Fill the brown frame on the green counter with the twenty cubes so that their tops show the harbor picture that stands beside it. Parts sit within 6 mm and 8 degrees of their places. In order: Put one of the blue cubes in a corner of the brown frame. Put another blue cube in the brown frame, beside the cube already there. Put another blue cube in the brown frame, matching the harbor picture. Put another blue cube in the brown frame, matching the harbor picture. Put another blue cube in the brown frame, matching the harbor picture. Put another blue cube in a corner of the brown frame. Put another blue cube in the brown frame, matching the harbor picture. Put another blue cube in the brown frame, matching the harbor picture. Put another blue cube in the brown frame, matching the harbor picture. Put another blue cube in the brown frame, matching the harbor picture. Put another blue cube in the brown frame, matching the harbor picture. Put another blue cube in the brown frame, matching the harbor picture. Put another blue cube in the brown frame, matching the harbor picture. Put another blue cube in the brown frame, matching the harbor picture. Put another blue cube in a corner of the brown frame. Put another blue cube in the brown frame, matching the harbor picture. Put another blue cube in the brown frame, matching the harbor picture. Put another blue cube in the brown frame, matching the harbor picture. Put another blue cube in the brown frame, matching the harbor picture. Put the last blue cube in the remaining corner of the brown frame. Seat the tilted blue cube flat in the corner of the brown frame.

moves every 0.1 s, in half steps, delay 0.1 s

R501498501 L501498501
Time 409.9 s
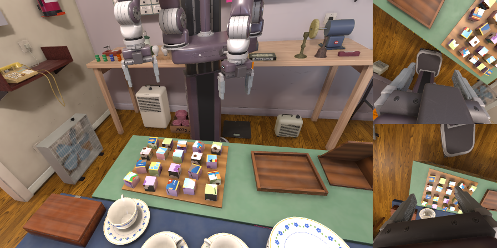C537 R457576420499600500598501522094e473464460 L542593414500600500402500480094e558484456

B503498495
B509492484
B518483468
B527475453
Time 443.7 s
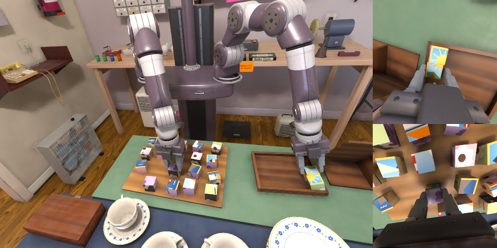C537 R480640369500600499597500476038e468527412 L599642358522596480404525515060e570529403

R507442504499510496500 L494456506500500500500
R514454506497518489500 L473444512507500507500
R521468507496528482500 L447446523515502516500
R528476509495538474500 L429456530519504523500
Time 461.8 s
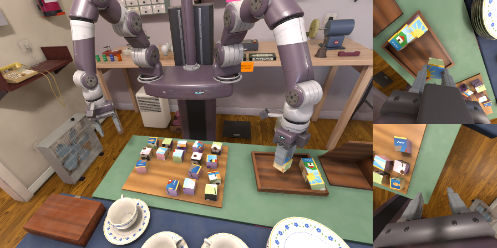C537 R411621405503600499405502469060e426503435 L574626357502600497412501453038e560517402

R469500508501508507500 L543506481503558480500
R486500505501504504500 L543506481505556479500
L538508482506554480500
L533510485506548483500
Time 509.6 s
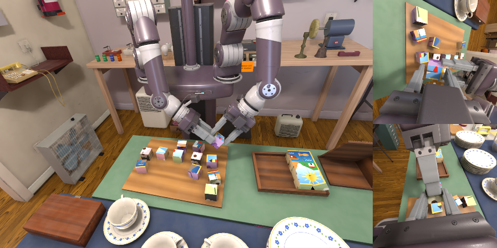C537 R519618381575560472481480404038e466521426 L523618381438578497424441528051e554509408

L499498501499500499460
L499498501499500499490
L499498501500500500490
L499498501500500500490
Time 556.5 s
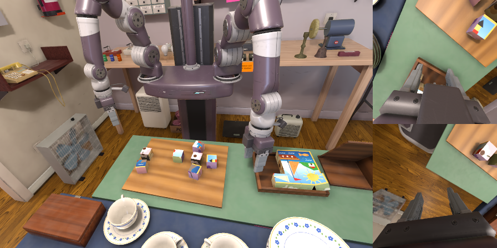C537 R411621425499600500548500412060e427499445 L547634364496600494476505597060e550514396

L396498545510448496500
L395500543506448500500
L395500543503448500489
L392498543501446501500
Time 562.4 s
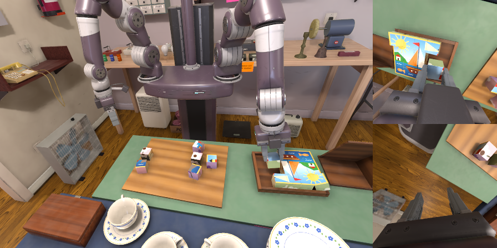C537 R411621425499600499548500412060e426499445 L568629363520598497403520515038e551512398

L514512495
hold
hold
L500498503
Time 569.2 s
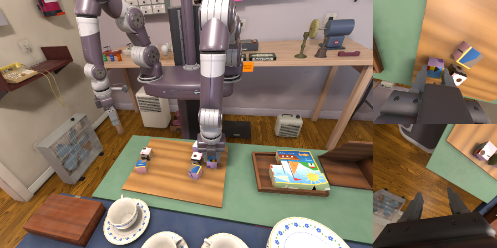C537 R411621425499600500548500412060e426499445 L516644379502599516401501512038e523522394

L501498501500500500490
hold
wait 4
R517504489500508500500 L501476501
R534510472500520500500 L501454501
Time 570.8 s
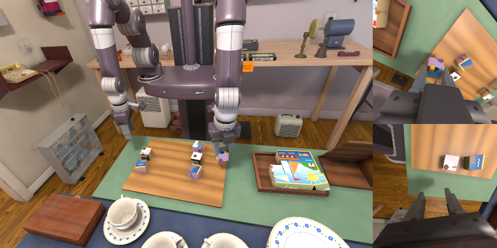C537 R435630405499600500501500400049e442507427 L528628373495600506405497470038e537510401

R555522456499532499500 L563498470490440507500
R546522464499528499500 L563498470489440508500
R533524477499520499500 L563498470490440510500
R519526488499514499500 L563498470490442513500
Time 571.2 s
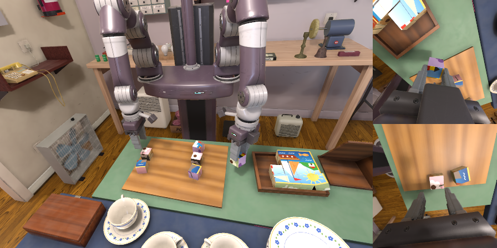C537 R445634397499600500481500402049e447511421 L540628367490599496423490437038e545510401

R509518494 L563498470491442514500
L560498470493444515500
L554500473495448515500
L546504478497456514500
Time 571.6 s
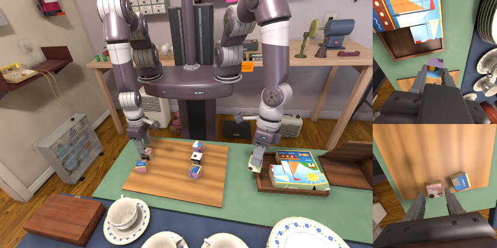C537 R448638395500600500475499403049e449515418 L555628359483597484463478410038e558512401

L533510485497468511500
L521514490496478507500
L510510496497488503500
L503502500
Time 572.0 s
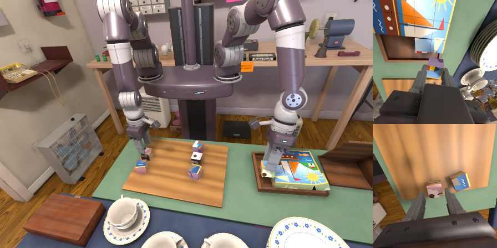C537 R448638395500600499475499403049e449515418 L561631356480596478484475405038e562515400

hold
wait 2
L497498503
hold
L497498503
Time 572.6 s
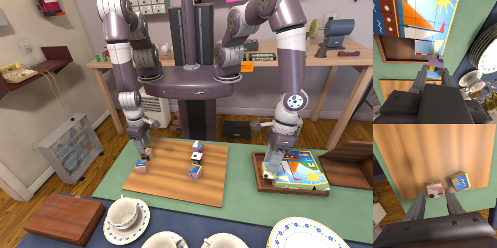C537 R448638395500600499475499403049e449515418 L561631356480595478486474404038e562515400

hold
hold
hold
R500508503 L499516501
R499518501 L499534501
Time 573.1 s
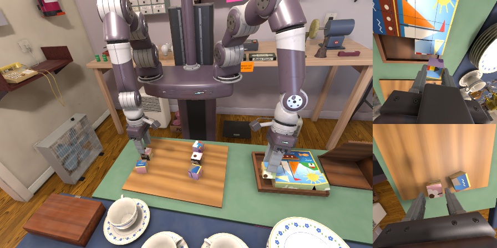C537 R448638395500600499475499403049e449515418 L561632356480595477485474404038e562515400

R499524501 L501534501
R499524501 L504522501
R500516503 L503514503
L500514503
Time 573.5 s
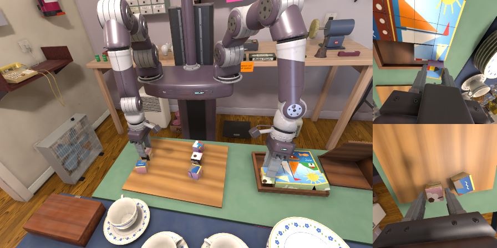C537 R448643395500600500475500403049e448518415 L562638356480595478485475404038e564521398

L500516500
R499498501500500500460 L499518499
R499498501500500500460 L499512499
R499498501500500500460 L497506500
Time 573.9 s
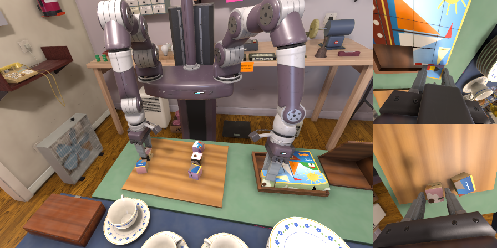C537 R448644395500600499475499403049e449519415 L562642356480595478485475404038e564524396

hold
hold
hold
R500500503500500500460
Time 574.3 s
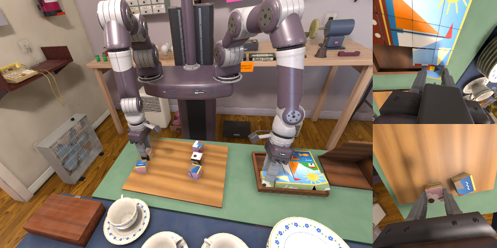C537 R448643395500600500475499403038e449519415 L562643355480595478485475404038e564525396

hold
hold
R499478501 L500500503500500500522
R499456501500502500500 L499496501
R504442501499504499500 L499480501
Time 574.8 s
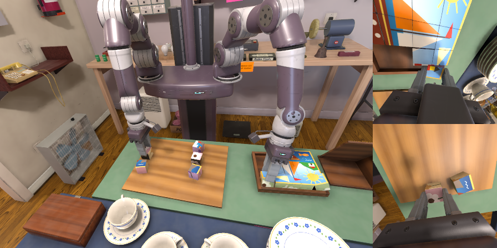C537 R448639395499600499474499403038e449515418 L562643355480596478485475404060e564525396

R514440503497508494500 L497456503500500503500
R530450505496518487500 L483440517503502509500
R544464505496528482500 L463432533507506516491
R559474504495536474500 L444432549509510524500
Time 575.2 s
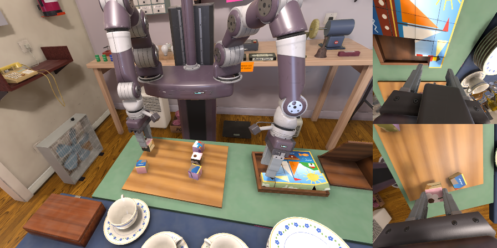C537 R452630395505600497465499406038e449509424 L559634357476595479486475404060e563519399

R573478504495542469500 L431434558511512528500
R582482504498546466500 L428436564509512530500
R586486503499546465500 L428436564509512530500e485462531
R589488497502546462500 L431442558509510527500e488466525
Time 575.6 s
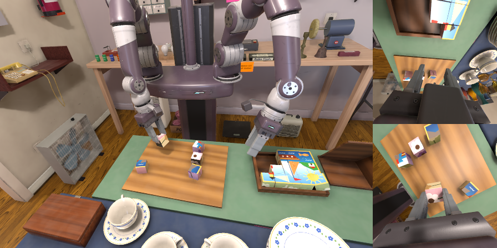C537 R468626396524597491439508421038e452506430 L546620369457590487483478404051e560509407

R589486492505546462500 L434450553508510526500
R588486485506546461500 L440464544507508524500
R587486480509544461500 L446478536505506520500
R584486477512542458500 L457496525504506513500
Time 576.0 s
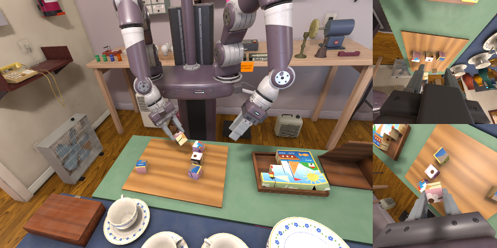C537 R487623394545588483421529446038e456509433 L533611379442582495480480404051e557503412

R584484475515540458500 L469508514503504509500
R581484469516538456500 L481508507
R577484467518536458500
R571484470518532461500
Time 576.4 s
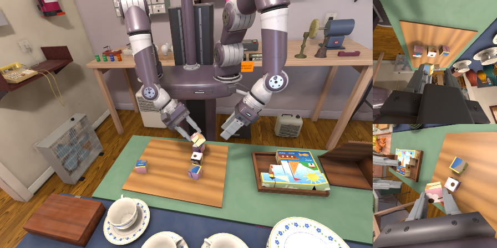C537 R505621388563574477423558473038e460514430 L527612381438579497479480404051e556504410

R561486474516528465500
R550488477513520473500
R540492481509514480500
R523494489506508489500
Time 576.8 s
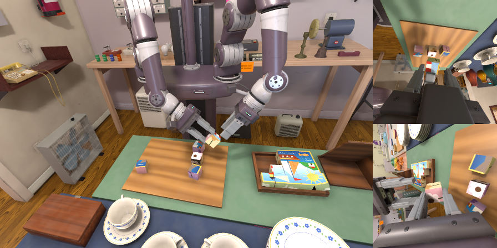C537 R517618383574562473435575494038e465519426 L527612381438579497479480404051e556504410

hold
hold
hold
hold
L490508501501500501500
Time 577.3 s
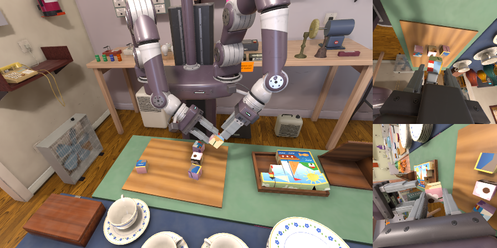C537 R519618382575560472437578497038e466520426 L527612381438579497479480404051e556504410

L480516500
L477520500
L480518500
L489512503
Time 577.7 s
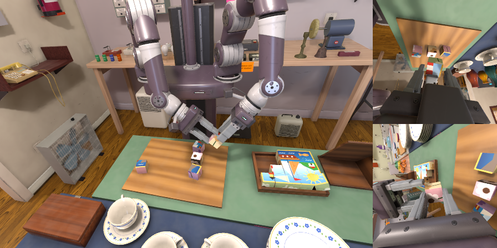C537 R519618382575560472437577497038e466520426 L523616381438578498479481404051e554507407

L494504503499500501500
hold
L499496501500500500460
L500496503500500500460
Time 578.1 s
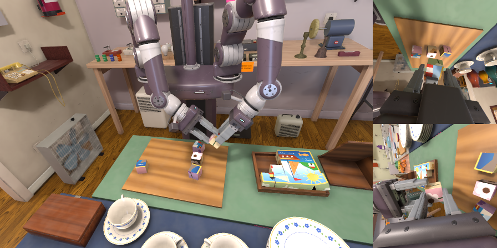C537 R519618382575560472437577497038e466520426 L523617381437578498479481404051e554508406

L500498503499500499460
L499498501499500499490
L499498501500500500490
L499498501499500501490
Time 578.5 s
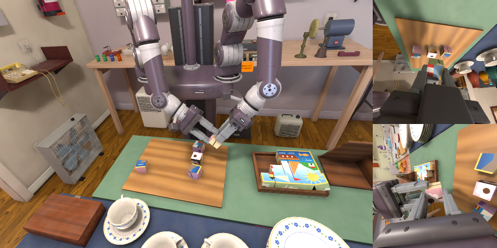C537 R519618381575560472437578497038e466520426 L523617381438578498479481404038e554507406

R500500503
hold
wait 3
R500498503500500500511
hold
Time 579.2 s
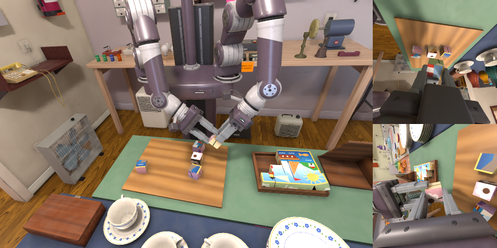C537 R519618381575560472437578496038e466520426 L523617381437578498479481404038e554508406

hold
L499498501
R493494504
R480484508
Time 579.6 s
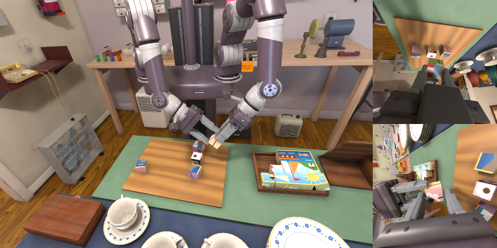C537 R519618382575560472437577497049e466520426 L523617381437578498479480404038e554508406

R460476516501500501511 L504494501499502499500
R440472524503500506500 L516486502496504496500
R420478535505500514500 L523486498490512490500
R404496545509498524500 L527496493485520484500
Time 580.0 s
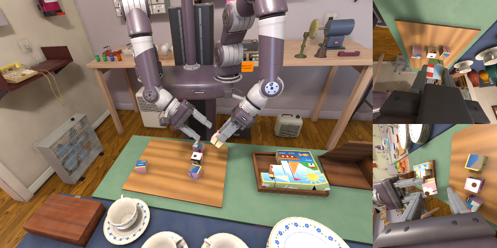C537 R507613386572564473433574498060e459513431 L526615381440580497475478406038e555506408

R394508549512498530500 L531506486482528478500
R392514549512500530500 L537514484478534474500
R389514549511500531500 L540518481476540470500
R390514550512500533500 L543518481478544469500
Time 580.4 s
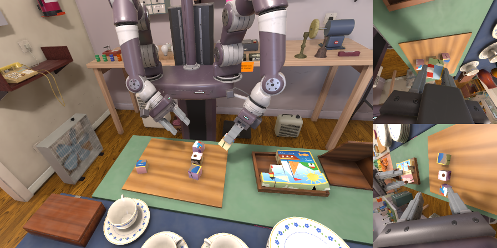C537 R487615395559578478421561503060e453507435 L532618378451587498453471417038e554505408

R390514550512500533500 L543516481481546469500
R390514550514500531500 L544516480481546469500
R389512552514498531500 L544518480484546469500
R389512552512498533500 L544516480486548469500
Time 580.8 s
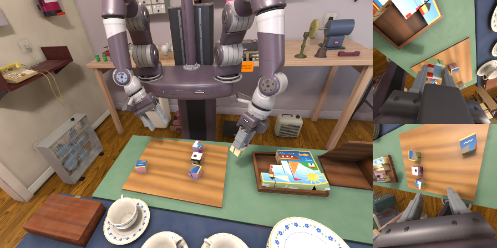C537 R464617404541590485410542507060e445502439 L542621373471596498423475442038e553506407

R387512550512500533500 L546516481489550469500
R387512550512500533500 L546516481492550469500
R394510549512500530500 L543516481495548469500
R404508545511500528500e473496504 L543516481498548469500
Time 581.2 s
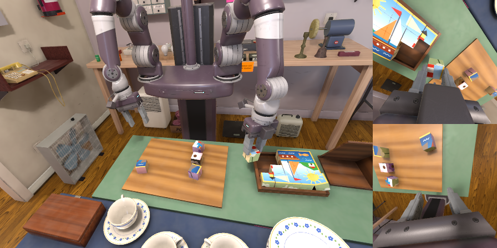C537 R438620415518598493402519509060e436498442 L552626368494600498402494479038e551508403

R414508538511500526500e477500505 L541516482499546470500
R427508534508500523500e482502504 L536516485502542473500
R442506529507500519500e482502501 L527516491502532479500
R453504523505500514500e484502501 L517518495502522484500
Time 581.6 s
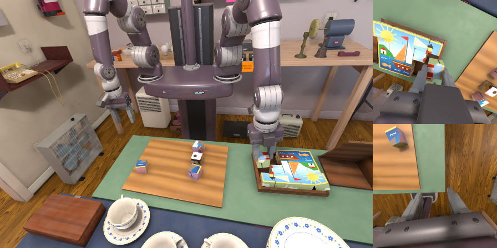C537 R424621421504600498401505510060e433498443 L559629364510599498401510507038e550511400

R467502515e490502501 L509514497502514490500
R484500507501500504500e496502501 L503508500
R496500504e500500500
hold
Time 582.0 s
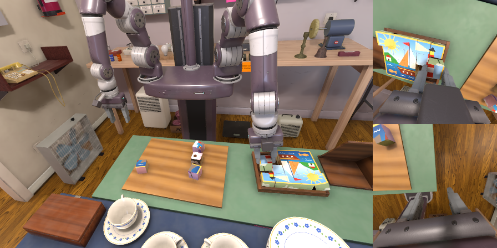C537 R418621424500600499401500510060e431498444 L560632364516599498402516515038e548514398

hold
hold
L501498501
L503498503
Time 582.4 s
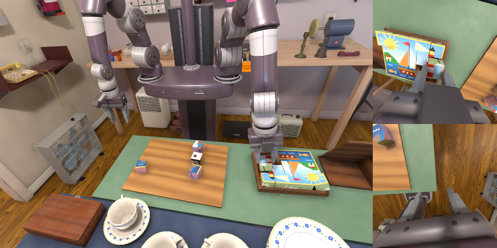C537 R418621424499600499401499510060e431498444 L560632364516599498402516515038e548514398

L503498503
hold
hold
L500518503
L503536503
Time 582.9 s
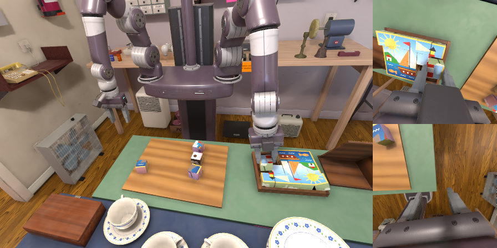C537 R418621424499600499401499510060e431498444 L561632364516599498402516515038e549515397

L504534501
L506522500
L504514501
L501514501
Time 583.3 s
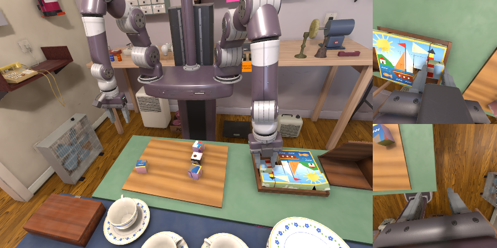C537 R418621424499600500401499510060e431498444 L562638364516599498402516515038e549519395

L501514499
L500514497
L499510499
hold
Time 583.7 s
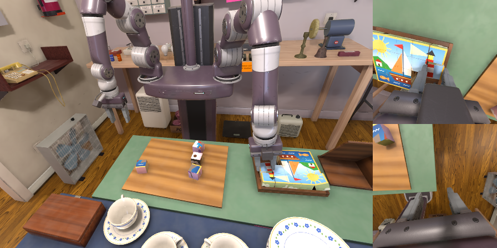C537 R418621424499600499401499510060e431498444 L562642363515599498402515515038e550522393

L500500500
hold
hold
hold
L500498500499500499522
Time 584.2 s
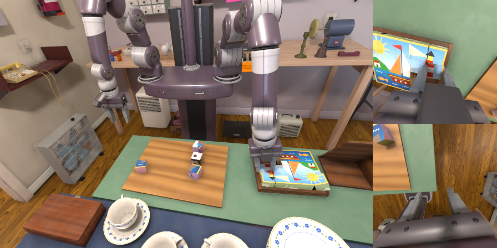C537 R418621424499600499401499510060e431498444 L562643363516599498402516515038e550523392

hold
hold
hold
L500486503
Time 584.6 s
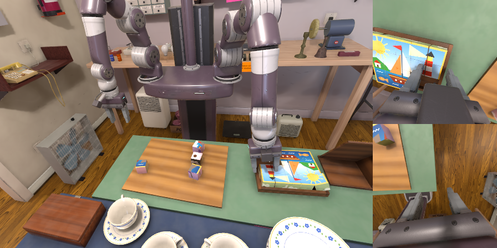C537 R418621424499600500401499510060e431498444 L562643363516599498402516515060e549523393

L499466504
L490458507500508503500
L479464515504522507500
L464478523507534510500
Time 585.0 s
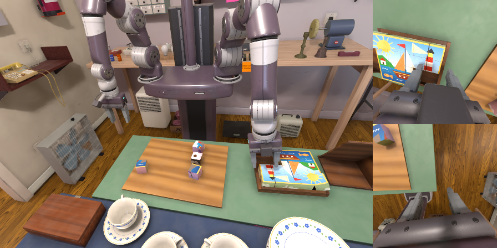C537 R418621424499600499401499510060e431498444 L560636364515599497403515519060e549518395

L453490532508544511500
L443494536507552513500
L437496541507558516500
L434500544505562514500
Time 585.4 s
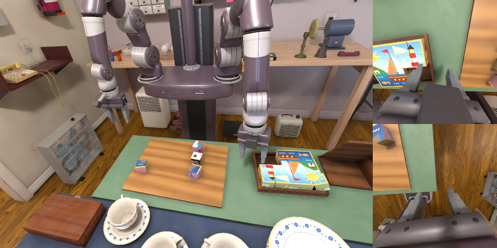C537 R418621424499600500401499510060e431498444 L550634370506600499414506550060e546514398

L433500546503562509500
L433500546501562504500e459488509
L436500546500562503500e456490509
Re503502503 L434500544501564501489e453492509
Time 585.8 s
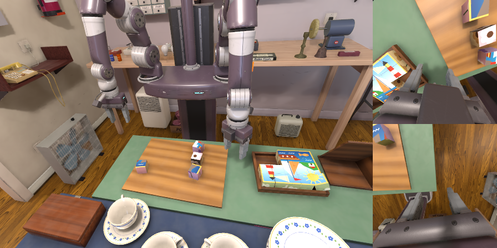C537 R418621424499600500401499510060e430498444 L536634379501600500444501583060e539511401

L434500544501564501500
L436500546501562501500
L434498547501562501500
R501498501 L434500547500564500500
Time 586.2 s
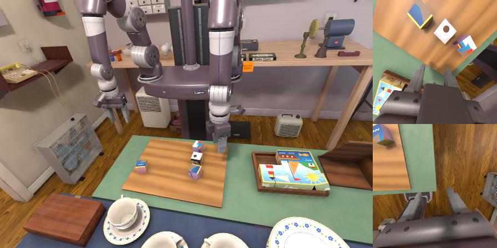C537 R418621424499600499401499510060e431498444 L523634388500600500487500599049e529510404

L436500546500562500500
L440502541501558501500
L447504537501552501500
L458512529500542503500
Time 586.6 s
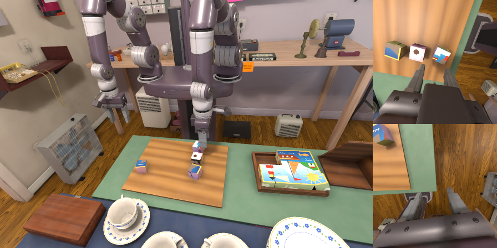C537 R418621424499600499401499510060e431498444 L510635397501600500530500595049e518509409

L473520521500530503500
L486520514500518500500
L494508506500508500500
L499500501
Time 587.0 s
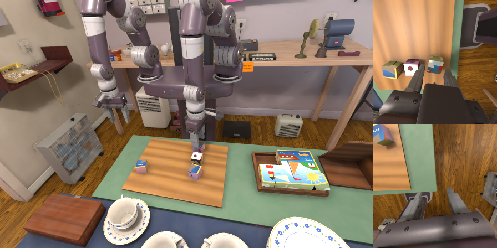C537 R418621424499600499401500510060e431498444 L504638400500600500548500588049e511512410

hold
hold
L501508501
L501518501
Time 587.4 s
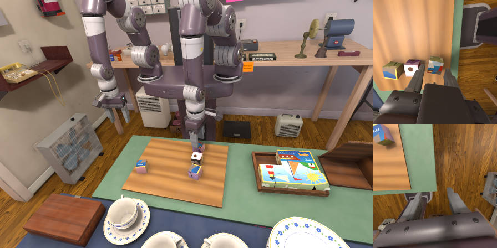C537 R418621424499600499401500510060e431498444 L504638400500600500548500588049e511512410

Re501500501 L501524501e485522479
L501526501e483522480
L503516503e489516488
Le497508497
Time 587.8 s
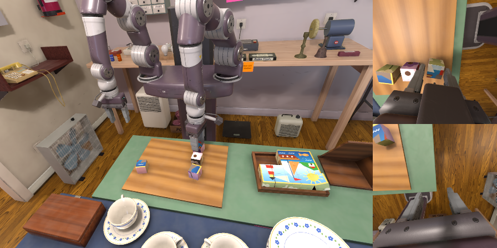C537 R418621424499600499401499510060e431498444 L504644400500600500548500588049e508517406

hold
L501500501500500500460
L501500501500500500460
L501498501500500500460
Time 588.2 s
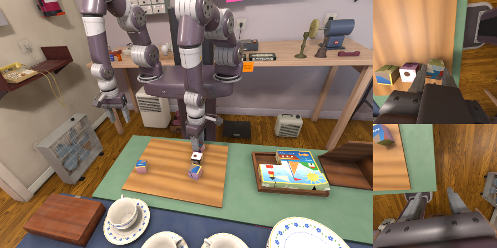C537 R418621424499600499401500510060e431498444 L504644400500600500548500588038e508517406

hold
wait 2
L501478501
L501456501
L506442497500496500500
